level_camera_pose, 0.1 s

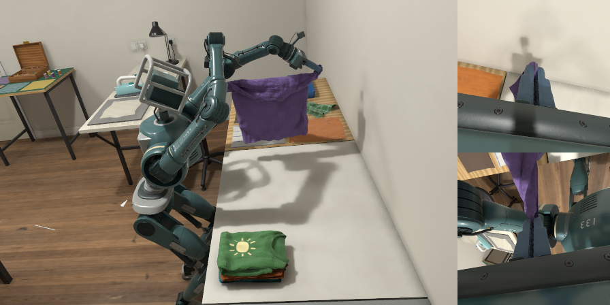R -134 518 1488, -17 89 43, -10 42 -90, 3. L 303 524 1469, 82 57 -5, -6 0 -100, 4. Base. Camera 950, -7 51 86, 99 14 0
R467629622483589543490542410003 L576631617582557495494500400004 B500500500

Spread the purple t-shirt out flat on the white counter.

R467629622483588543490542410005 L576631617582557495494500400000 B500492500
